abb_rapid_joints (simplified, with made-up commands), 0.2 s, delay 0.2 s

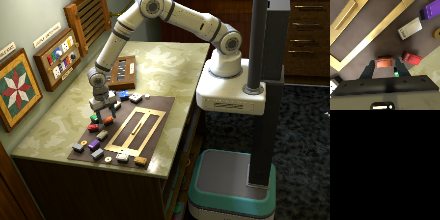R joints -33 50 90 -1 39 76, 559 328 43, 1 0 -100, 67 74 0, 57. Torso joints 580. Base. Camera -88 1347 940, 27 -75 -60, -96 -26 -9
MoveAbsJ [-33.4,50.1,90.3,-0.7,39.4,76.2], v10, fine, tool0;
g_MoveTo 56.8;
Set_torso [579.6];
Set_base [0.0,0.0,0.0];

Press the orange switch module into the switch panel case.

MoveAbsJ [-33.4,50.1,90.2,-0.7,39.5,76.1], v10, fine, tool0;
g_MoveTo 36.6;
Set_base [0.1,0.0,0.0];
